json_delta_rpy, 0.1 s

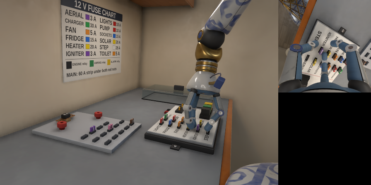R 358 -101 51, -6 26 -96, 97 26 1, 37, tips 0 -27 146, 23 13 147, -23 13 147. Base. Camera 145 435 254, 61 -76 -21, -77 -63 5

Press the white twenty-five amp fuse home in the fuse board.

{"arm": {"position": {"x": 0.6, "y": -1.7, "z": -0.2}, "grip": 0.27}}
